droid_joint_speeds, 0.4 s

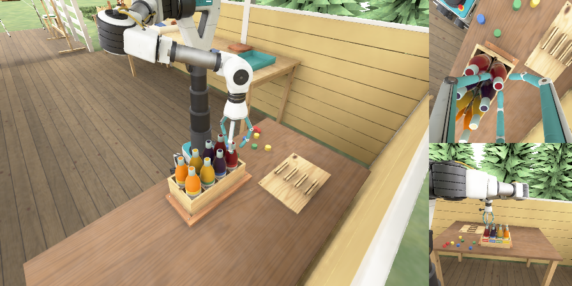R joints 86 45 -104 107 79 -74 57, 572 -189 198, 5 0 -100, 99 13 5, 49, tips 0 -34 199, 25 15 199, -25 14 199. Torso joints 486. Base. Camera 1005 -591 721, -62 44 -66, 57 82 2

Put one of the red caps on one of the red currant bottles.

[0.12, 0.04, 0.08, 0.07, 0.12, -0.14, -0.01, 0.72, 0.000, 0.004, 0.000, 0.000, 0.000, 0.000, 0.000, 0.000, 0.000, 0.000, 0.000, 0.000, 0.000]
